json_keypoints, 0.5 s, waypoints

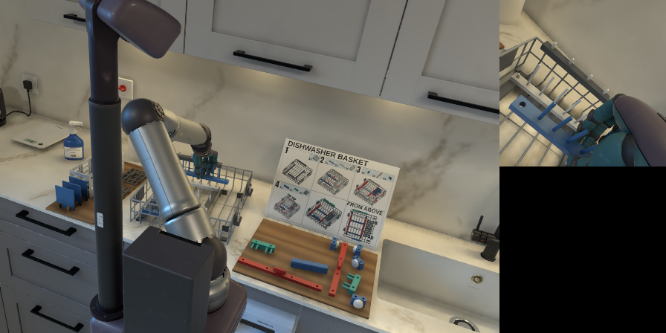R 607 253 137, 3 -1 -100, 98 20 3, 13, tips 16 31 125, 21 59 125, 5 58 125, -13 56 122, -28 54 110. Base. Camera -632 -269 900, 85 23 -47, 33 -94 13
{"arm": {"points": [603.3, 254.8, 257.0, 590.9, 250.0, 136.7, 623.0, 256.6, 137.6], "thumb": [16.0, 30.7, 124.7], "index": [21.4, 58.9, 125.5], "middle": [4.5, 57.9, 125.2], "ring": [-12.9, 56.0, 121.6], "little": [-27.5, 54.5, 109.6]}, "base": [0.0, 0.0, 0.000]}

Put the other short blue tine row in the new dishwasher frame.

{"arm": {"points": [618.9, 315.8, 181.4, 612.6, 312.0, 61.2, 632.5, 316.7, 61.7], "thumb": [14.6, 49.8, 118.7], "index": [20.7, 48.5, 121.7], "middle": [4.0, 54.0, 123.5], "ring": [-12.5, 52.6, 120.1], "little": [-27.4, 55.3, 109.6]}, "base": [-0.2, 0.3, 0.000]}
